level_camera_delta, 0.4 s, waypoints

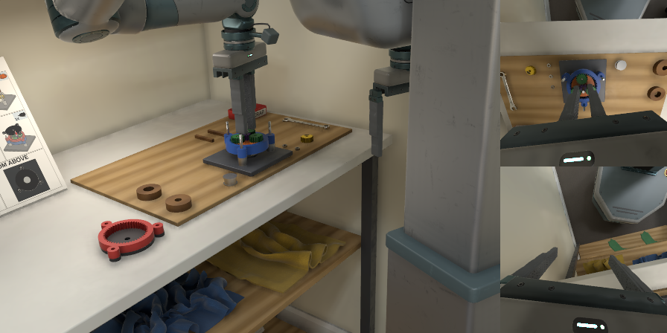R 295 454 1152, 0 100 0, -89 0 -45, 128. L -36 397 1165, 0 100 0, -56 0 -83, 21. Base. Camera 486, -3 39 92, 100 7 0

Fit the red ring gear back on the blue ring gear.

R500500500500500500500 L500467500500500500500 B500500500
